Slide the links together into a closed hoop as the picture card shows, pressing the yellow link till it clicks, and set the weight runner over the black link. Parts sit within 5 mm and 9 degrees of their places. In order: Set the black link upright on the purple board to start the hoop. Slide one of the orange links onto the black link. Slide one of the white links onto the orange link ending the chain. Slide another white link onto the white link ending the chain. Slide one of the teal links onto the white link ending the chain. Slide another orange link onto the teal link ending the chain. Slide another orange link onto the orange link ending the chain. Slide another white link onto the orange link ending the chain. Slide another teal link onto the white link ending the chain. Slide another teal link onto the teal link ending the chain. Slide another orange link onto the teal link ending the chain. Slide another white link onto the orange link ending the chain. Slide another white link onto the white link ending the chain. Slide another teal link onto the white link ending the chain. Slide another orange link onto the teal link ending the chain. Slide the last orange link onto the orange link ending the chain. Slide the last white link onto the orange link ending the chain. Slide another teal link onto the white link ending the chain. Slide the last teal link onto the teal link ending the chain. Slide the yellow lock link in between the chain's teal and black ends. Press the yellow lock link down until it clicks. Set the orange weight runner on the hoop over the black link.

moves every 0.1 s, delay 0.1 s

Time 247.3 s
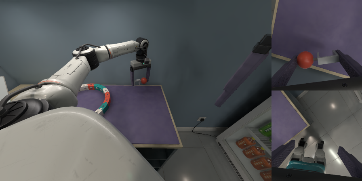C540 R562541272500600500570500428128e591487204 L506600386499600501419500441112e444538344 E546540

L476500478499458499500
L477500478499457499500
L478499478499457500500e472498491
L478499478499457500500e474496491
L478500478500457500500
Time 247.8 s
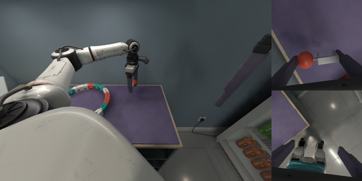C540 R562541272500600500570500428128e591487204 L493600374500600501489501401112e427537339 E546540

L478500478500457500500
L478500478499457500500
L478499478499457500500
L478499477500458500500
L479500477500458500500
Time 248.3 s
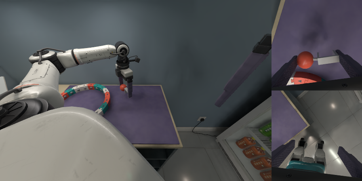C540 R562541272500600500570500428128e591487204 L481600362500600501566501425112e412538331 E546540

L479500477499457500500
L479500477499457500500
L479500477500457500500
L480499476500458500500
L480499476499458500500
